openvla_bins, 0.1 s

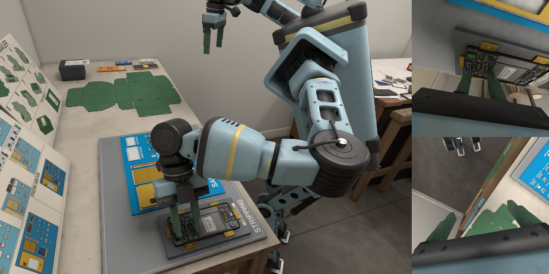R 28 -345 957, -5 83 56, -42 49 -77, 110. L -41 202 554, 14 97 18, 93 -19 32, 32. Base. Camera 518, 5 -83 -56

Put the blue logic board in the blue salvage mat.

128 128 128 128 128 128 255 129 127 128 128 128 128 63 128 128 128
